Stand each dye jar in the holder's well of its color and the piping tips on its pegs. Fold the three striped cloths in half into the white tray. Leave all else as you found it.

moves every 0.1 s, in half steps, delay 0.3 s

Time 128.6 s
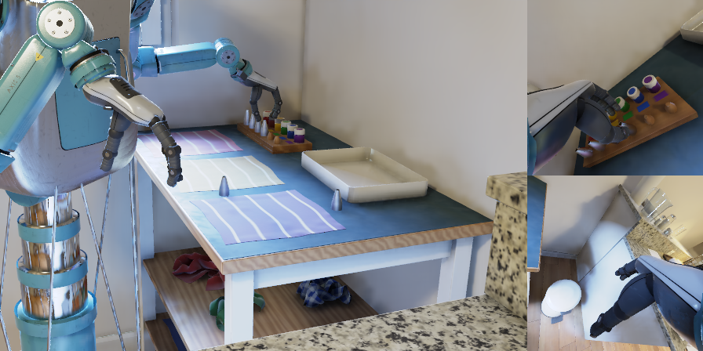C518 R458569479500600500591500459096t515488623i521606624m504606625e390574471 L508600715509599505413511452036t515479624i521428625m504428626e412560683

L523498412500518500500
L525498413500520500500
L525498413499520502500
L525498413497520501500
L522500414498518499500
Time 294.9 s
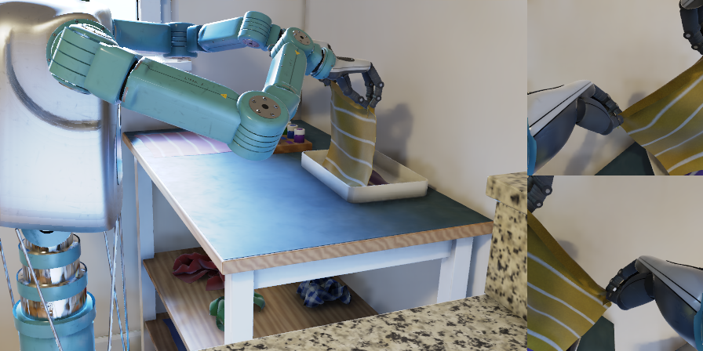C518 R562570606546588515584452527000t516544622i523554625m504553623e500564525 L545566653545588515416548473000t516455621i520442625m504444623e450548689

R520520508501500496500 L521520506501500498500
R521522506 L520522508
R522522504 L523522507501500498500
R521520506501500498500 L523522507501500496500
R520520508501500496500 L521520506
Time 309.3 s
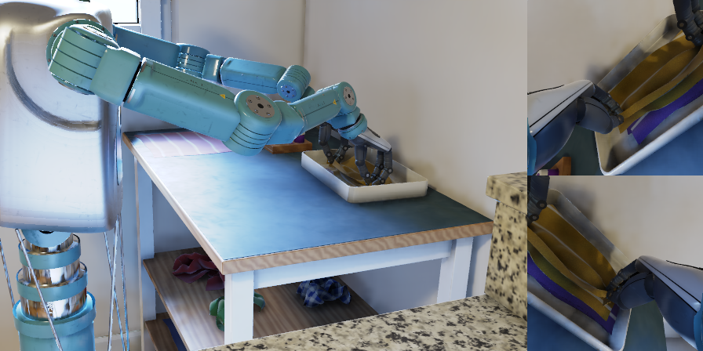C518 R566614607500600501595500531000t516545622i523555625m504553623e497566542 L549615654500600500405500469000t517455622i522442625m504446623e458560674

Rt500485502i500510501 Lm500493501
Rt500494501i500504500m500503500 Lt500506500
Rt500499500 Lt500501500
Ri500499500
hold
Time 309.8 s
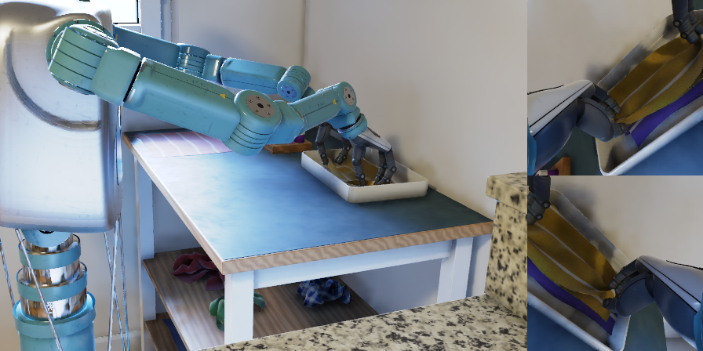C518 R566614607500600500595499531025t515527624i521567625m504567625e497566542 L549615654501600500405500469025t515473624i521433625m504433625e458560674

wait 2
R500494500 L500494500
R500488500 L500484500
R500480500501500498500 L500474500501500498500e500482508
R500474500t500499500i500501500 L499466502503500497500
R496464499501500496500 L496460501501500496500
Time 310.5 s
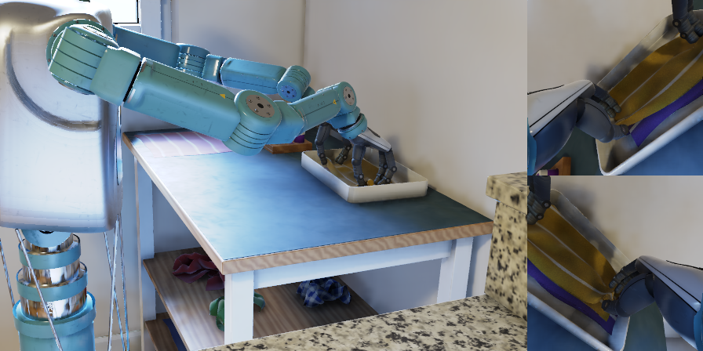C518 R566613607500600500595499531026t515526624i521567625m504568625e497566542 L549615654500600500405500469027t515474624i521433625m504432626e458559674

R490458499502500494500t500497500i500503500m500503500 L489458501501500496500t500503500i500497500m500497499
R479454500502500492500e509494471 L480452502502500494500
R468450503502500492500t500497500i500503500m500503500 L472448504502500492500i500497500m500497500
R461448503502500492500t500497500i500504500m500504500 L465448504503500490500t500504500i500497500m500497500
R460448502502500492500i500503500m500503500 L463450503502500492500i500497500m500497500
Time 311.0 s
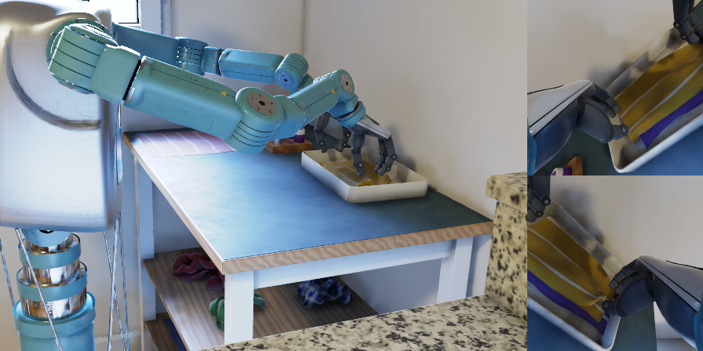C518 R565606607503600501595496531028t515525624i521568625m504568625e498565539 L548606654503600501405503469028t515474624i521432625m504432625e457556678

R462454501502500492500t500496500i500504500m500504500 L466454502502500494500t500504500i500496500m500496500
R468460501502500494500i500502500 L472460502502500494500
R477472501t500497500i500502500m500502500 L480472502t500503500i500498500m500498500
R487482500501500498500 L487482502501500498500i500499500
hold
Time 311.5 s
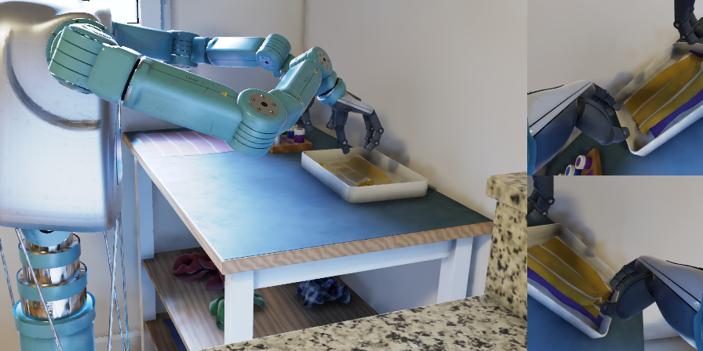C518 R555592608512599504594487531039t515520624i521574625m504574625e499564532 L539592655512599503406512469039t515480624i521426625m504426625e450552689

R498498499
hold
R499500502
hold
hold
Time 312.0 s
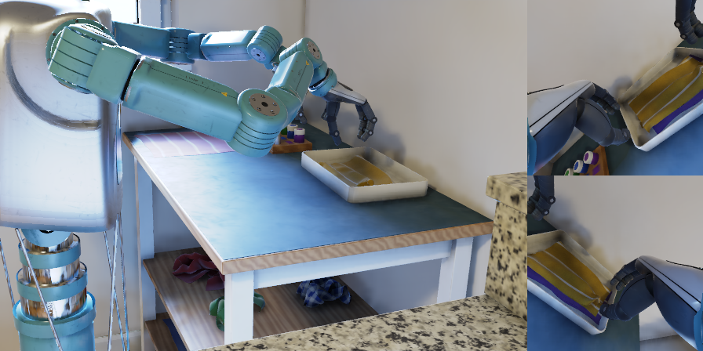C518 R552588608513599505594486531042t515518624i521575625m504576625e499564531 L537588656513599504406514469043t515482624i521425625m504424625e448551690

hold
R502504499
R506508500
R513516498501500498500
R519524500501500496500
R526534497502500494500
R530538499502500494500
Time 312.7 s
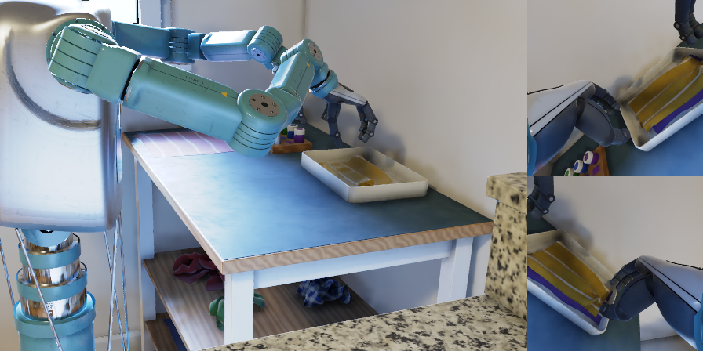C518 R554590608514599505594486531042t515518624i521575625m504576625e499564531 L537588656513599504406514469043t515482624i521425625m504424625e449551690

R534540498502500492500
R532542497502500492500
R530542499502500494500
R523540499501500496500e497508503
R515536500501500496500 Le501492502
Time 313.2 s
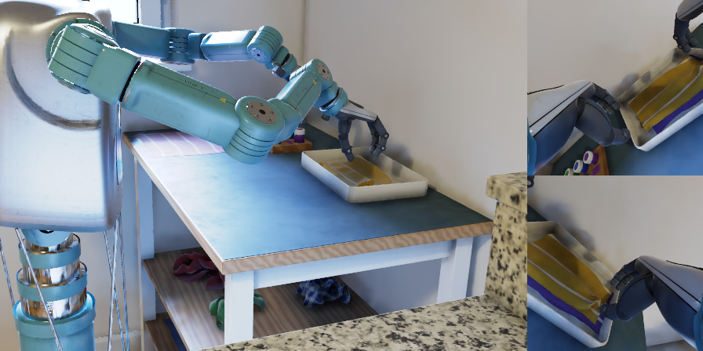C518 R562600607519598506593480530042t515518624i521575625m504576625e498568532 L537588655513599504406514469043t515482624i521425625m504424625e449551690

R508530500
R504526501 L500498500
R502524501
R504522501
R506518502
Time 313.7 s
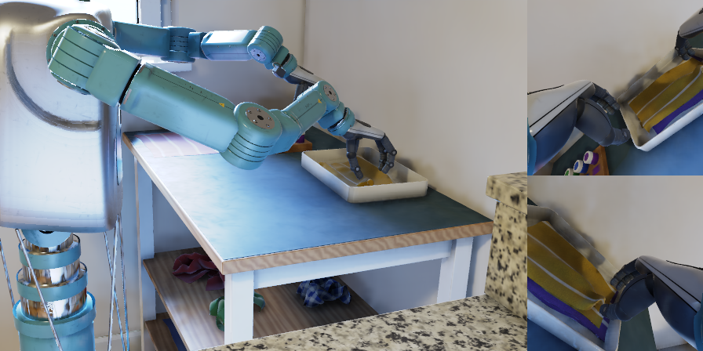C518 R566609608521598507593478530042t515518624i521575625m504576625e497570533 L537588655513599504406514469043t515482624i521425625m504424625e449550690

R510510503
R511504503
R513500504
R513500504
R513500504
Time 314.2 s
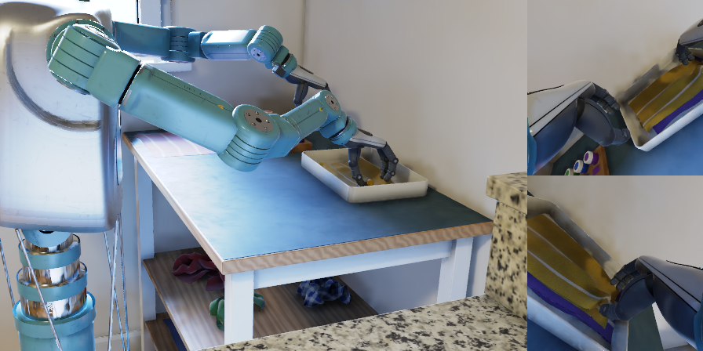C518 R568613608521597507593478530042t515518624i521575625m504576625e496571535 L537588656513599504406514469043t515482624i521425625m504424625e449550690

R513500504
R513502506
R511502503
R510502503
R510504503
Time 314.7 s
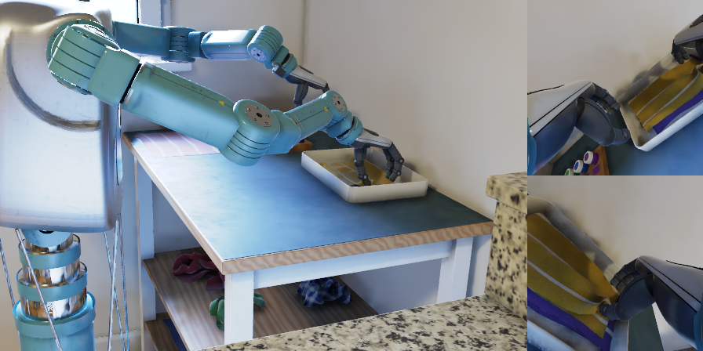C518 R571613609521598507593478530042t515518624i521575625m504576625e496569538 L537588656513599504406514469043t515482624i521425625m504424625e449550690

R511504505
R511504503
hold
R502504501
R496504499
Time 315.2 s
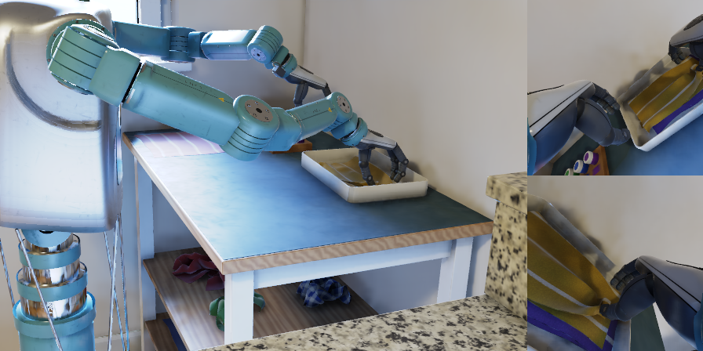C518 R574614610521598507593478530042t515518624i521575625m504576625e496568542 L537588656513599504406514469043t515482624i521425625m504424625e449550690

R492504498
R489502495
R487502494
R488502492
R487502494
